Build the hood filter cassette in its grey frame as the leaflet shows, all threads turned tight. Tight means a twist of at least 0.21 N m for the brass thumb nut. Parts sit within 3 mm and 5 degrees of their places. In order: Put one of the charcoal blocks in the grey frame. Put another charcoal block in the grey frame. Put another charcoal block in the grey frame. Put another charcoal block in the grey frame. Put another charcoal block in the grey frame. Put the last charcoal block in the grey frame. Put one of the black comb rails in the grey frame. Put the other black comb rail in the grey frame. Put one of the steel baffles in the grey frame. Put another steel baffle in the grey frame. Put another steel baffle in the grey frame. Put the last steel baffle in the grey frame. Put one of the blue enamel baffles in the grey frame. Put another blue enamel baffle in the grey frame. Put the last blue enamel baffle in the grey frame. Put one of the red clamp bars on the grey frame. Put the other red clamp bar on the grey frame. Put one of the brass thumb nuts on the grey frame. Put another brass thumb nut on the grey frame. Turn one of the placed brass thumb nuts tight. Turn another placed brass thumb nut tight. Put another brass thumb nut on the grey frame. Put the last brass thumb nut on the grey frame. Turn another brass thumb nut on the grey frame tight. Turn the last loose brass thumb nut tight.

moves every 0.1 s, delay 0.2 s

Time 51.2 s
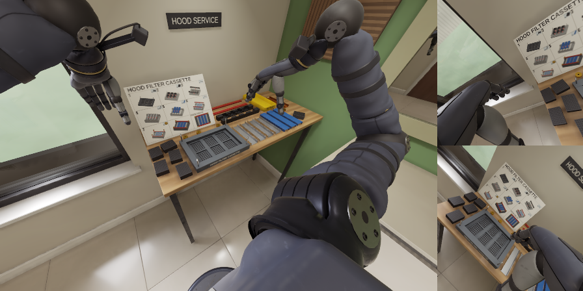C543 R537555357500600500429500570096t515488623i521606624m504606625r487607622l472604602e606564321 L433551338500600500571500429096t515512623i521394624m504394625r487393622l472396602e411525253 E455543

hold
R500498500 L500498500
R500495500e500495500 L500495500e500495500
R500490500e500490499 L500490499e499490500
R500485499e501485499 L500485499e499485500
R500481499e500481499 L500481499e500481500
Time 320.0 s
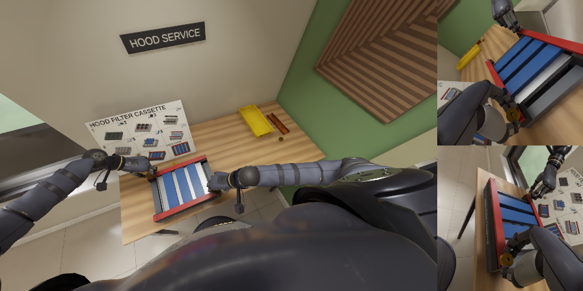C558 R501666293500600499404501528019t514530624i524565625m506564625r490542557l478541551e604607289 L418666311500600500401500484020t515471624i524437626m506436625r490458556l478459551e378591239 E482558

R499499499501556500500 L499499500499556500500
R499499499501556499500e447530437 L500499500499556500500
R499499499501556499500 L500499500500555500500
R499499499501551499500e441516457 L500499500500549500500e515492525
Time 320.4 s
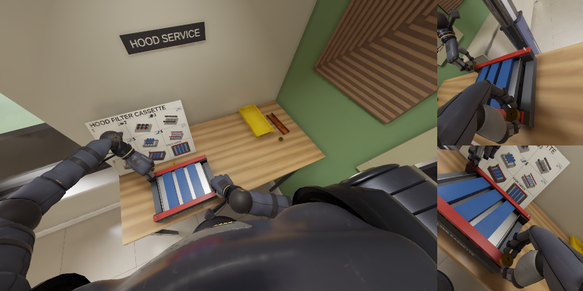C558 R501666293499600499447500585019t514530624i524565625m506563625r490542556l478542551e593623260 L418666312500600501416500554020t515471624i524437625m506436625r490457556l478458551e387591258 E482558

R499499500501540499500 L500499500499538500500
R499499500500526499500t504511497m500496499r500501500 L500499500499525501500
R499499500500513500500 L500499500500512501500
hold
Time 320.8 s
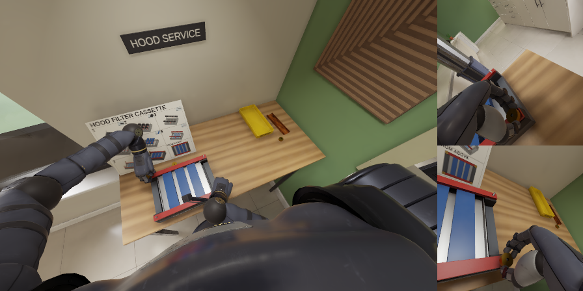C558 R501666293500600501527500596019t514529624i524564625m506563625r490542556l478542551e571630241 L418666312501600500483500599020t515472624i524438625m506436625r490457556l478458551e394589270 E482558

hold
R500499500t503509498i499495499m500497499 Lt500491498i499504499m500504498
R500499500500497500500t501504500i500498500m500499500 L500499500500497499500t500497499i500502499m500502499
R500499500500488500500t500499500i500501500m500501500 L500499500500487500500t500501500i500499500m500499500
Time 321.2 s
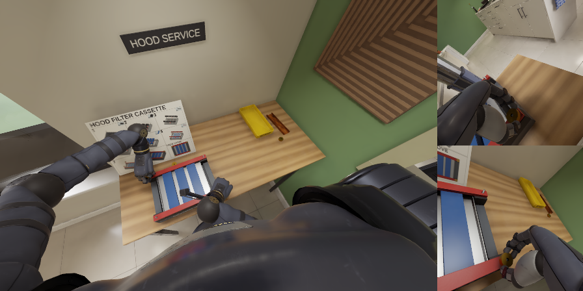C558 R501666293500600501538500593019t515529624i524565625m506563625r490543556l478542551e566630239 L418666312500600500494500600020t515472624i524438625m506437625r490457556l478458551e395588271 E482558

R500500500500476500500t500498500i500502500m500502500 L500499500500476500500t500502500i500498500m500498500
R500500500500462500500t500497500i500503500m500503500e546492530 L500500500501462500500t500503500i500497500m500497500
R501500500500450500500t500496500i500504500m500504500 L500501499501451500500t500504500i500496500m500497500
R501500500500446500500i500502500m500503500 L500500500500446500500t500502500m500497500e479504469
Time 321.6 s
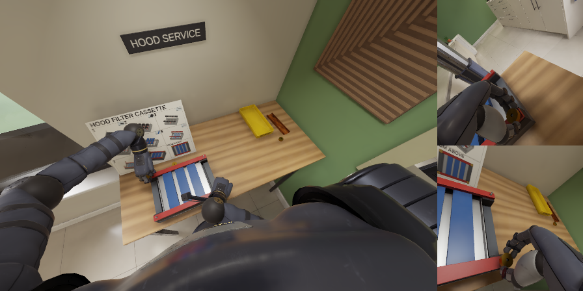C558 R501666293500600501519500598023t515528624i524566625m506564625r490543556l478542551e573629242 L418666312500600500475500597023t515473624i524436625m506434625r490457556l478458551e394589269 E482558

R500500500500445500500m500503500r500499502l500499501 L500500500500445500500i500496500r500501502l500501501
R500500500499445500500r500500504l501498505e543466566 L500500499501445500500r500501504l501502503
R500500500499445500500i500501500r500499504l500498504 L499500498501446500500m500499500l501502506
R500500500499446501500r500498506l501498504 L500500499501447499500t501501500r500501506l500501504e480496454
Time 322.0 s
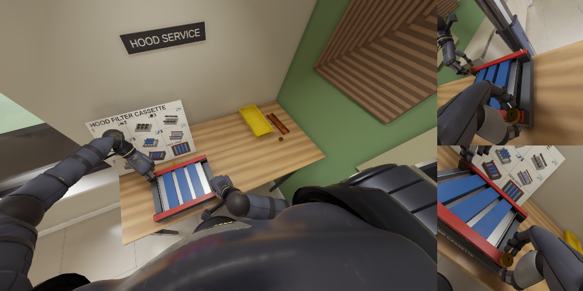C558 R501666293500600501444499583030t515524624i524569625m506569625r490543556l478542551e596621263 L418666312499600500414499550030t514476624i524432625m506431625r490458556l478458551e385591256 E482558

R501500501499448501500r500498505l500499504 L501500499501448499500i499499500
R501499502499454500500r500499504 L501500499501453500500r500501505l500500502
R500499502499459500500l500500503 L500500499501459500500r500500502
R499500501499462500500r500500502 L501500499501462500500r500500502
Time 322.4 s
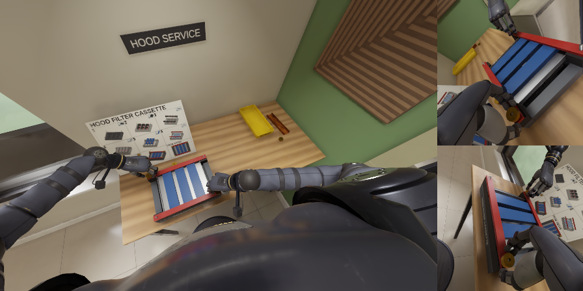C558 R502666293500600501401500515031t515524624i524570625m506570625r490541563l479539556e604605292 L418666311499600499404499472032t515477624i524430625m506430625r490459563l478460556e377590237 E482558

R499500501499463500500 L502500499500463500500l501500501e499503478
R499500501499463500500m501501500 L503500500500464500500e508518475
R499500501499462500500 L502500500500463500500l500500501e518531471
R499500500499458500500 L501500500501458500500l500501501e529542470
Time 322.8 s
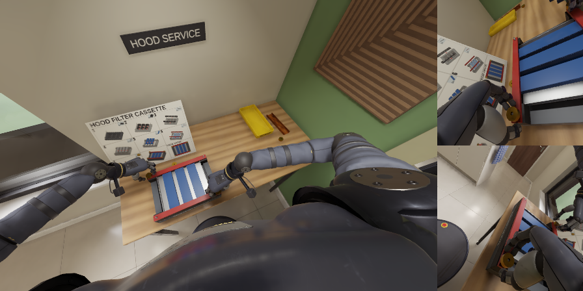C558 R502666293500600500409500457031t515524624i524570625m506570625r490540566l478539559e598594310 L418666311499600499437499423032t515477624i523430625m506430625r490460566l478460558e375589225 E482558

R500500500500454500500 L500500499500454501500
R499499500500450500500 L499500500500450501500
R499499500500447499500 L499500501500446501500
R499500500500445499500 L499501500500444501500
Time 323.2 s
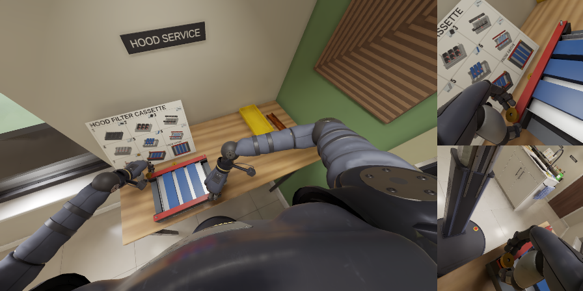C558 R501666294500600500444500417032t515524624i524570625m507571625r490540566l478539559e584592320 L419666311500600500484500401032t515477624i523430625m506430625r490460566l479461559e386605214 E482558

R499500500500445499500t500502500i499498500m500498500 L500501500500444501500i500501500m500502500
R499500500500453499500t500505500i499495500m500495500 L501501500499453501500t500496500i500505500m500505500
R500500500500465499500t500505500i500495500 L502500500499465501500m500505500
R500500500500479500500t500505500i500495500m500495500 L502500500499479501500i500505500m500505500
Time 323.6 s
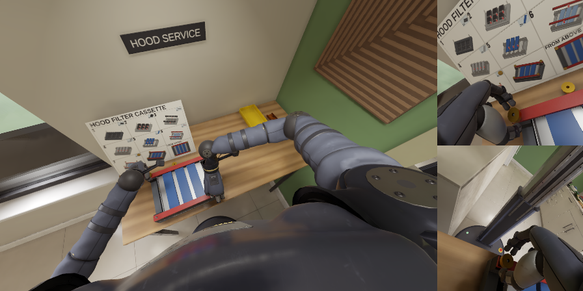C558 R501666293500600500521500402032t515524624i524570625m507571625r490540566l478539559e563592326 L418666311500600500561500420032t515477624i523430625m506430625r490460566l479461559e410623216 E482558

R500500499t500500499i500495500m500495500 L502501500499491500500t500497500i500505500m500505500
Rt500499500i500494500m499500500 Lt500497500i501500500m500505500
Rt500505499i500498499m499498499r500500499 L501500499499501500500t500501500i500501499m500501499
R499500500501508500500t500509499r500500497l501501498e504498501 L501500499499509500500t500496499i500503499m500502498r500500499l500500499
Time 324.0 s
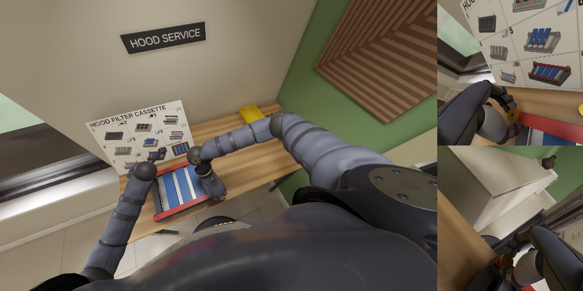C558 R501666293500600500562500421023t515527625i524565626m507565626r490540566l478539559e554591327 L418666312500600500590500456023t515473624i523435626m506436626r490460566l479461559e421628222 E482558

R499500500500520500500t500507499m500498499 L501500500500520500500t500497499i499504499r500500497l501500498
R500500500500534500500r500500497l501500497 L501500500500535500500i499503500l501500497
R501500499500547500500i499496499r500500497l500500498 L501500499500547500500m500502500r500500497e447473478
R502500500500553500500t503505499l500500498 L501500499500553499500r500500497l500499498
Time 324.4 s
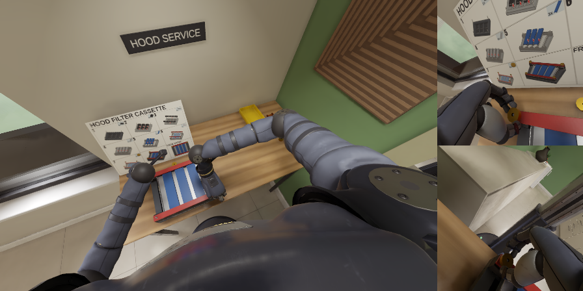C558 R501666293500600500550500413021t514529624i524565625m506565625r490540564l479540558e557591327 L418666311499600499582500443022t516473624i524435625m506437625r490460565l479461558e417627219 E482558

R502500500500555500500t504506499m500498500r500501498e553500485 L501500499500555499500t499496499i500503499
R502500500500552501500l500501499 L501500499500552499500i500504499m500504499r499499498l500499498
R502500500500548501500t505507498i499496499m500497499r499501498l500501499 L501499499500548499500r499499498
R502500499500545501500l500501498 L501499499500545498500l500499498
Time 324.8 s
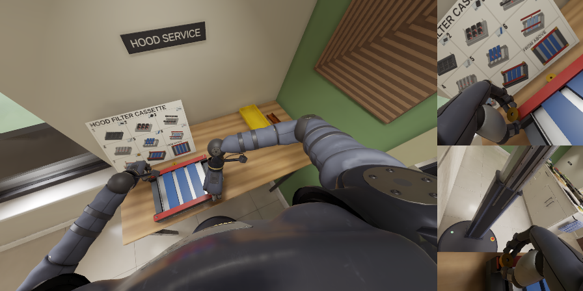C558 R501666294501600500477500403021t513529624i524564625m506564625r490541561l479540555e577593323 L418666311498600499520500402022t516472624i523435626m506436626r491460561l479460556e394612213 E482558

R502500499500541501500 L501499498500541498500r500499498e471461526
R501500500500539501500t502505499i499498500e529510472 L501499498500538499500e477463530
R500500501500538500500l501500500 L499500498499538500500e487474530
R501500500501538500500i499497499 L499500498499538500500t500497500
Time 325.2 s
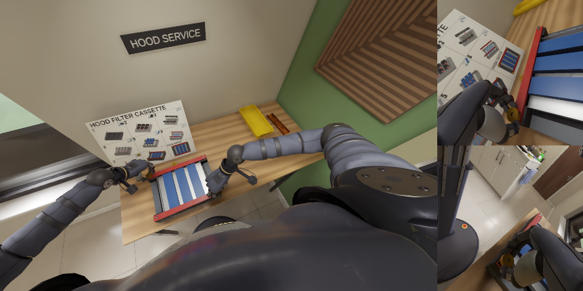C558 R502666293500600499421500439020t515529624i524563625m506566626r490541559l478541553e594593314 L418666311499600500453500411021t515472623i524435626m506436626r490459559l478459553e378595220 E482558

R501500498501538500500t503506499i499495498 L500500498499538499500t500498500i499506498
R501500497500541500500i499494498 L501500497499542499500
R500500498500547500500i499495499r500501499 L501500497499548499500
R500500500501552500500t501506499i499497500m500495499 L501500497499552500500
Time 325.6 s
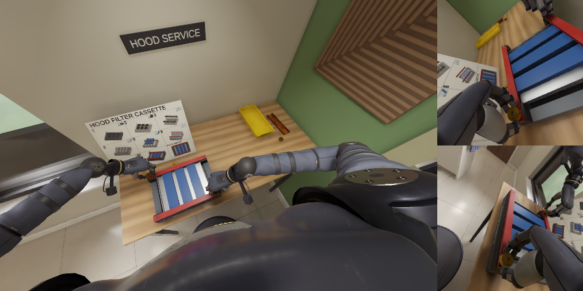C558 R501666293500600499400500492021t515529624i524565625m506565625r490541559l479541553e603600299 L418666311499600500414499450021t516471624i524434626m506437626r490458558l478459553e376589231 E482558

R501500501501554499500m500494498 L500500499499554500500t499497499i499503499m500504498e518501547
R501500502501555499500 L499500500499556500500
R500500500501556499500 L499499501499556500500i500501500
R500500499501556499500 L500499501499555500500
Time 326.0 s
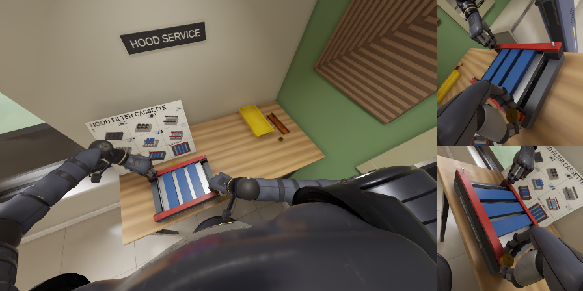C558 R501666293499600499422500562021t515529624i524565626m506566626r490542558l479541553e602615275 L418666312500600501403500523021t516472624i524437625m506436626r490458558l478459553e382592249 E482558

R499500499501555499500i499494498m500498499l500500499e441523445 L500499501500555500500e521493535
R498500498501551499500e442516463 L500499501500551501500t497497500m500503499
R497500498500540499500t505507498i499495498 L499500501500540501500i500501500
R496500499500526500500e466506488 L500500501500527500500i500501500r500500501l500500501
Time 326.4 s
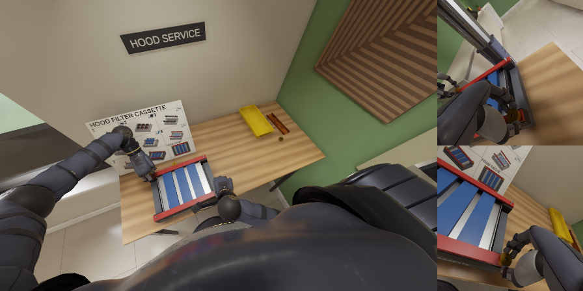C558 R502666294499600500495500600020t513529624i524565626m506563624r490542558l479541553e581627247 L418666311501600500453500588021t516473624i524436625m506437625r490458558l478459553e391590266 E482558

R495500500500512500500e483503497 L501500500500513500500t498497499m500502499
Re493501501
R496499501500500500500 Lm500501500r500500501
Lt500495499i499503499m500502500
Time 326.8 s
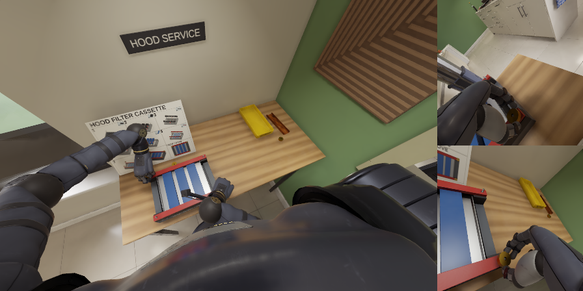C558 R502666293500600500537500593018t511530624i523565625m506562624r490542558l478541553e568630240 L418666312500600500494500600022t514474624i524436625m506437625r490458559l478459554e394588271 E482558

Rt503504499i500497499 Lt500497500i500502500
R496500501t500501500i500499500 L500501500t500499500i500501500m500500499
R497500501500494500500t499499500i500501500m500501500 L500502500500495500500t500501500i500498500m500499500r500500499
R497500501500484500500t500498500i500503500m500503500 L499502501500485500500t500503500i500497500m500497500
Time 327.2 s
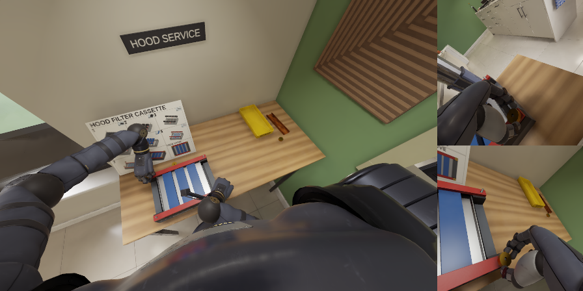C558 R502666293500600501538500593020t514529624i524565625m506562624r490542558l478541553e567630240 L418666312500600500494500600022t514474624i524437625m506437625r490458560l478459554e394588271 E482558

R498500501500472500500t500496500i500504500m500504500 L499501500500474500500t500504500i500496500m500496500
R499500500500459500500i500504500m500504500e548491533 L500500500500462500500i500496500m500496500
R500500500500455501500t501506500i500495500m500502501r500498508l501498507 L501500500500453500500t500501500i500497500m500497500
R501500500500463501500t501506500i500495500m500502501 L500500500500450500500t501500500i500497500m500497500r500501503l500500502e481504471
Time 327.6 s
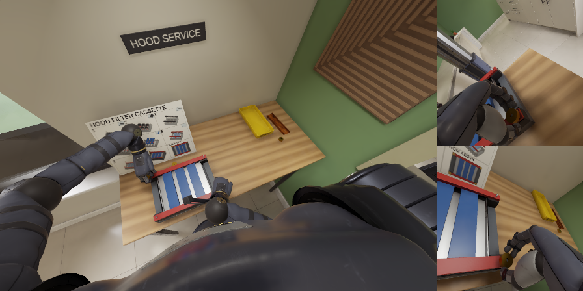C558 R501666293500600501507499600027t514526624i524569625m506566624r490542558l478541553e575629244 L418666312500600500465500594028t514477624i524433625m506434625r490458559l478459554e394589268 E482558

R500500499499475500500i500494500m500502501 L500500499501449500500t501499500r500501505
R499500499500488500500i500498499m500499500 L499500499501449500500
Rt501513496i499493498m500494498r500500499l500500499 L499500498501450500500r500501503l500500502e479499458
R500500499500499500500t503524492i498488496m499489496r500500497l500500497 L500499499501450500500r500500502
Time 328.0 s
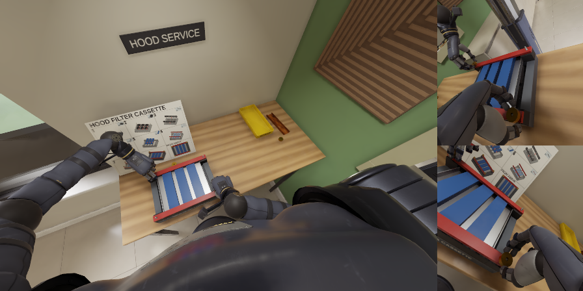C558 R501666293500600500460500592023t515529625i524566626m506568625r490540566l479539559e591624258 L418666311499600500410499544032t515477624i524430625m506430625r490459563l478459556e386592256 E482558

R500500500499501500500t503524491i498487496l501500497 L501499499501453499500t500495500i500505500m500504500r500500502l501502503
R500499500500505500500t504523492i498486496m500492497r500500497 L501499500501463499500
R500499500500509500500t504524491i498485495m500492497r500500497l501501497 L501500500501475500500t500495500i500505500m500504500
R500499500500513500500 L500500500501488500500t500495500i500505500m500505500
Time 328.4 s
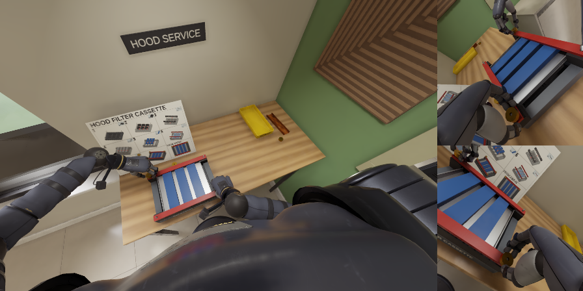C558 R502666293500600500461500592018t514531624i523566625m506564624r490540563l479539557e592623259 L418666311500600499404499473027t515475624i524432625m506432625r490460566l478460559e378591239 E482558

R500499500500516500500r500500497l500500498 Li500505500m501500500
R500499500500518500500t506526490i498484495m500490497r500501497l500500498e482508486 Lt500498499i499502499m500501499
R500499501500518500500m500490496l500500498 L500501500500502500500t501487496i499506498m500506497r500500498l500500499
R500499501500518500500t508526490r500501498l500501498 L500500500500505500500t502478492i498511496m499512495r500500497l501500497
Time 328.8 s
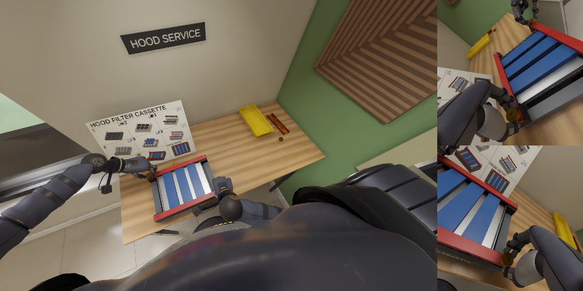C558 R502666293500600500477500597018t512532624i524565625m506564624r490540560l479540554e587626253 L418666311500600500409500458021t515471625i524436626m506434626r490460566l479461559e377590233 E482558

R500499500500518500500t510526490r500501498 L500500500500509500500t502481494i498510497m499510497
R500499500500518500500 L500500500500514500500i498510497r500500497l501499497
R500499500500518499500 L500499500500517500500r500500497l501500497e503500515
R500499500500517499500t512527489r499501499l500501499 L500500500500518500500t500481494i499511497m500510497r500500497
